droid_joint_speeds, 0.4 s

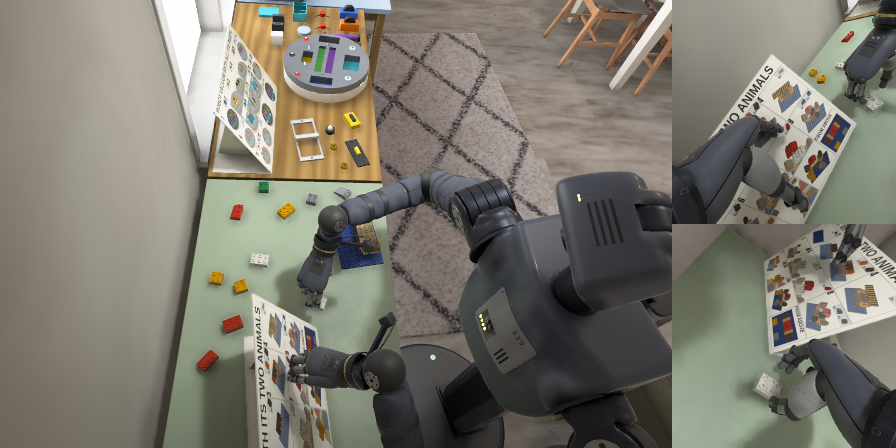R joints -18 45 7 119 69 -69 -41, 368 -296 66, 0 0 -100, 58 81 0, 43, tips 15 18 125, 24 76 126, 6 76 125, -10 40 66, -22 39 60. L joints 42 10 -57 121 24 -99 37, 421 -60 202, 0 0 -100, -82 57 0, 96, tips 15 12 123, 21 -106 124, 4 -106 125, -13 -107 122, -28 -104 102. Torso joints 740. Base. Camera 533 179 1159, -20 -52 -83, -96 25 8

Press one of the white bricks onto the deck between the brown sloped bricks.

[0.02, -0.02, -0.04, -0.04, -0.03, 0.03, -0.03, 0.56, 0.000, 0.000, 0.000, 0.000, 0.000, 0.000, 0.000, 0.000, 0.000, 0.000, 0.000, 0.000, 0.000, 0.000, 0.000, 0.00, 0.00, 0.00, 0.00, 0.00, 0.00, 0.00, 0.00, 0.000, 0.000, 0.000, 0.000, 0.000, 0.000, 0.000, 0.000, 0.000, 0.000, 0.000, 0.000, 0.000, 0.000, 0.000, 0.000, 0.000, 0.000, 0.000]
